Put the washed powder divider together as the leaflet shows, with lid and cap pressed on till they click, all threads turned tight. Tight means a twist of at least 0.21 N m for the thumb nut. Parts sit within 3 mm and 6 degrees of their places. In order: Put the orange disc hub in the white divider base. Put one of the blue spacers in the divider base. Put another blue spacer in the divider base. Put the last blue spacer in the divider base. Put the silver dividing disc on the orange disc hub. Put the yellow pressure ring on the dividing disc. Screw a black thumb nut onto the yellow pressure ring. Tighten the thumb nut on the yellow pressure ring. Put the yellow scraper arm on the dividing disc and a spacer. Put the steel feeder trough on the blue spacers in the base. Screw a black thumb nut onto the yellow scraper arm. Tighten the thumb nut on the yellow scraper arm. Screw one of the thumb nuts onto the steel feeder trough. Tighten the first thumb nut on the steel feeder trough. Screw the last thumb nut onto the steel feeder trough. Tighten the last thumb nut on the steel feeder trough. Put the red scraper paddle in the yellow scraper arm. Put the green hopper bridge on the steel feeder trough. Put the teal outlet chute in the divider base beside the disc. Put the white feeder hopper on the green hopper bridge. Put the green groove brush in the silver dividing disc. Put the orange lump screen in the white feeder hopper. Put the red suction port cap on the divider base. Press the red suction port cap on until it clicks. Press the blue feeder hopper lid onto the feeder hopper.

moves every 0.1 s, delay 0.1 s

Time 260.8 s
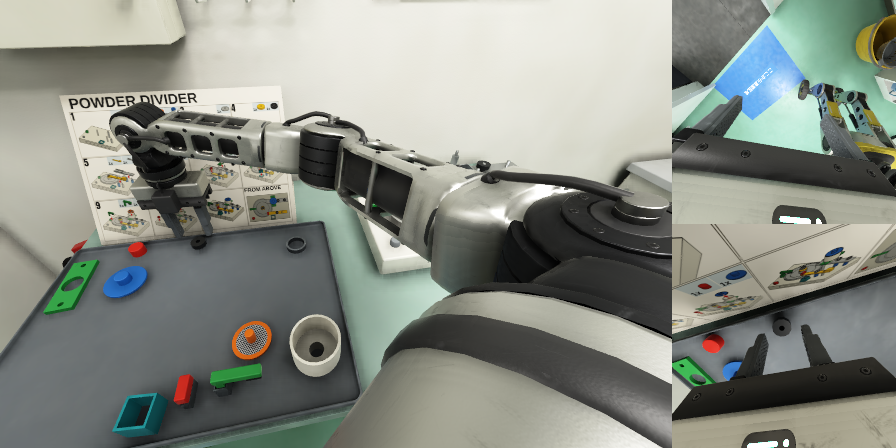C542 R428596349501600499599500511048e498545335 L393559179500600500568500573110e434521122 E453542

R499504500
R500501500
hold
hold
hold
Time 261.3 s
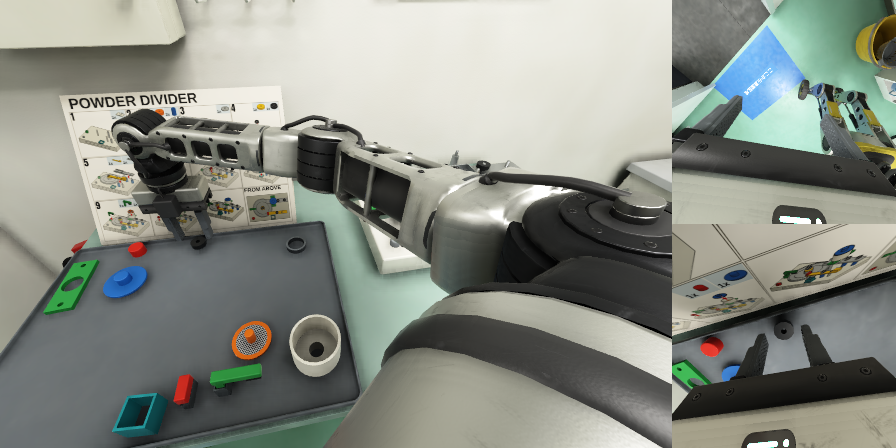C542 R427597349500600500599500511048e498546335 L393559179500600500568500573110e434521122 E453542

R500503500
R500507500501499501500
R500510500
R500510500500500500500
R500508500
